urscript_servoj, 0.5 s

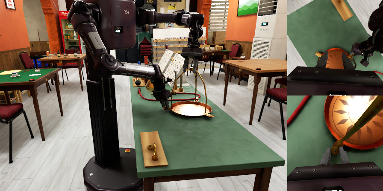R joints 38 7 -85 79 -46 -39 52, 324 157 40, 6 37 -93, 99 -15 0, 25. L joints 89 58 -95 107 -65 9 58, 474 171 282, 5 -37 -93, -99 -13 0, 42. Torso joints 812. Base. Camera 979 -826 492, -62 73 -31, 77 64 -3
servoj([0.6617, 0.1139, -1.4891, 1.3799, -0.8016, -0.6842, 0.9040]) # right
rq_move(196) # right
servoj([1.5567, 1.0134, -1.6664, 1.8750, -1.1424, 0.1632, 1.0115]) # left
rq_move(158) # left
set_torso([0.812])
set_base([0.000, 0.000, 0.0000])

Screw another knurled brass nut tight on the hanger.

servoj([0.5581, 0.1229, -1.4583, 1.4378, -0.6495, -0.9046, 1.1280]) # right
rq_move(255) # right
servoj([1.5569, 1.0108, -1.6667, 1.8709, -1.1429, 0.1643, 1.0105]) # left
set_base([0.000, 0.000, 0.0001])
